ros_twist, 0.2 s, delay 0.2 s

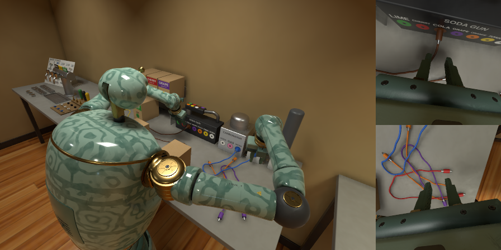R 496 -389 203, 24 8 -97, 35 -94 1, 29. L 644 138 122, 45 -2 -89, -5 -100 0, 29. Base. Camera -185 -503 732, 70 50 -51, 60 -80 4

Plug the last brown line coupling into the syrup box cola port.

right_twist: {linear: {x: 0.000, y: 0.000, z: 0.000}, angular: {x: 0.00, y: 0.00, z: 0.00}}
right_gripper: {position: 0.029}
left_twist: {linear: {x: -0.068, y: -0.024, z: -0.012}, angular: {x: 0.02, y: 0.09, z: -1.19}}
left_gripper: {position: 0.029}
cmd_vel: {linear: {x: 0.000, y: 0.000}, angular: {z: 0.00}}
